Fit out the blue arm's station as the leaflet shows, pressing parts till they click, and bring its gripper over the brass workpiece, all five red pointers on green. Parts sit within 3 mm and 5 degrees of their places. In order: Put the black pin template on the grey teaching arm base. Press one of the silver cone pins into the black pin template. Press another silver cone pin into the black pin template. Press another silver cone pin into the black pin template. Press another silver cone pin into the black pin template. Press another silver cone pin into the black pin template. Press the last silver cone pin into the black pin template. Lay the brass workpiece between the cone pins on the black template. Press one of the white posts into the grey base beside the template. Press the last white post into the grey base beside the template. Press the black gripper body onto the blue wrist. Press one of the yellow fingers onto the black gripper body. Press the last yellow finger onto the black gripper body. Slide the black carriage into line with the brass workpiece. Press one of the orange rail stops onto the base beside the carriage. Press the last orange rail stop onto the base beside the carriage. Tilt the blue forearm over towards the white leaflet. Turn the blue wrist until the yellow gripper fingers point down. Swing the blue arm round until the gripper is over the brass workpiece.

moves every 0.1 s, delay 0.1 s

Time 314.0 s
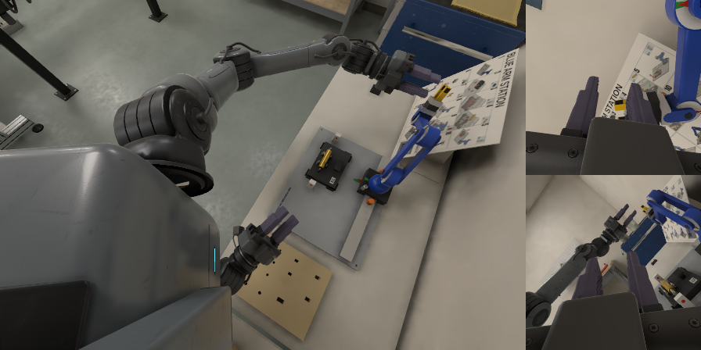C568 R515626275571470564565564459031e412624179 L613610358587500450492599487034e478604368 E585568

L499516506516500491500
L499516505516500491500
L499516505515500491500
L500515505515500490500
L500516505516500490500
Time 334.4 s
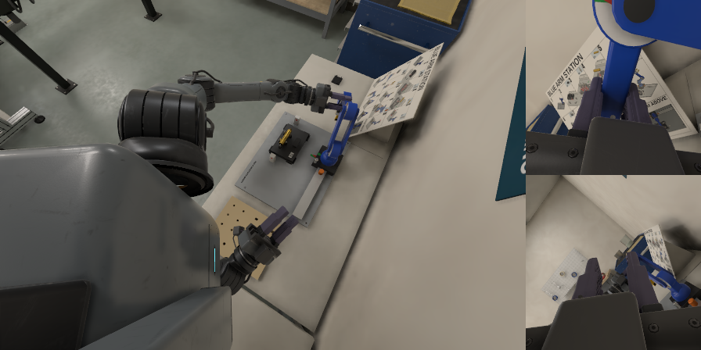C568 R515626275571470564565564459031e412624179 L577655384598501481489586450026e448618359 E585568

L476500501500483499500
L475499500500484499500
L475499498500484498500
L476499497501484498500
L476499495501483498500
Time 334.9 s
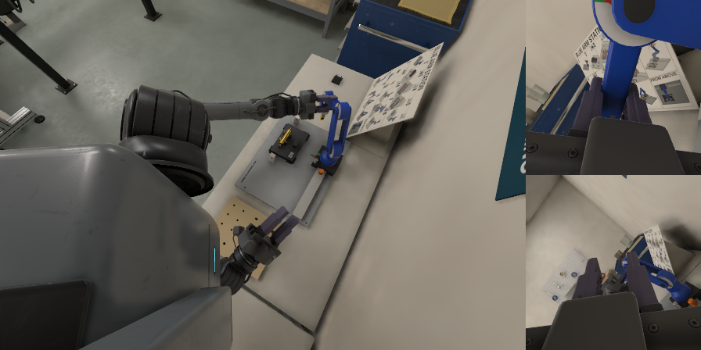C568 R515626275571470564565564459031e412624179 L565656385599501511505586449026e430624347 E585568

L476499494501483498500
L477499492501484498500
L478499491500484498500
L478499489500484498500
L479499488500483498500
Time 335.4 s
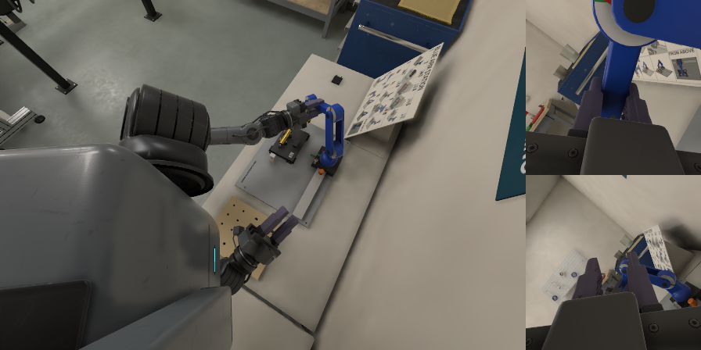C568 R515626275571470564565564459031e412624179 L552655382588501547523586455026e421631328 E585568

L481500487500483498500
L482500486500484498500
L484499486501485499500
L486499486501485499500
L488499487501487498500
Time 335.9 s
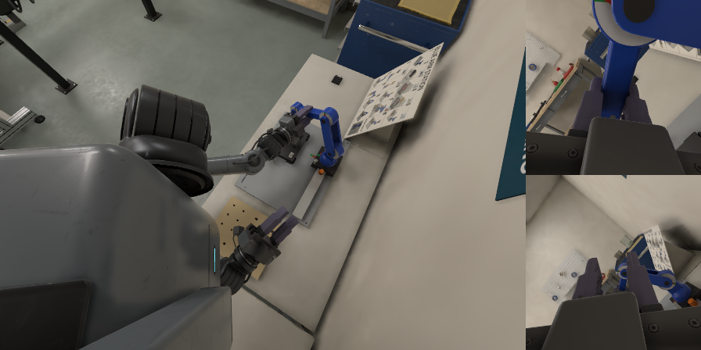C568 R515626275571470564565564459031e412624179 L541655375568501573536586465026e422639306 E585568

L491499488501489498500
L493499490501491499500
L495499491501493499500
L498499494
L500499498
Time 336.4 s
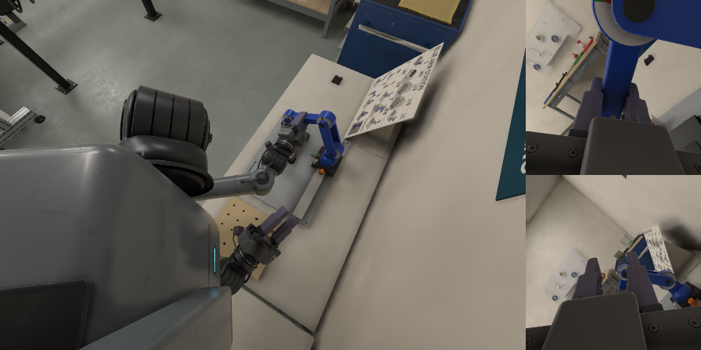C568 R515626275571470564565564459031e412624179 L536655369551501586543586473026e428643291 E585568

L501499499501501499500
hold
hold
L502499503501499499500
L503499506501498499500
hold
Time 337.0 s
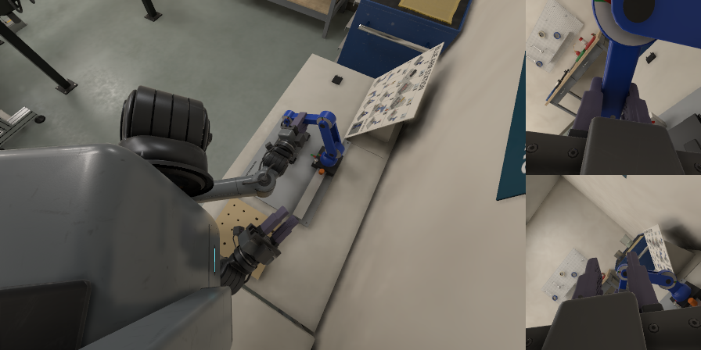C568 R515626275571470564565564459031e412624180 L536655369550501586543586474026e429643291 E585568

hold
hold
L499499501501497499500
L498499500501496499500
hold
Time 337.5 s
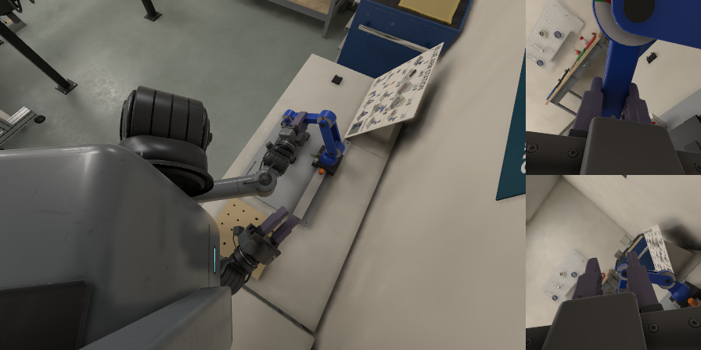C568 R515626275571470564565564459031e412624179 L536656369549501587543586474026e430644291 E585568

L499499501
hold
hold
L500499502501498499514
hold
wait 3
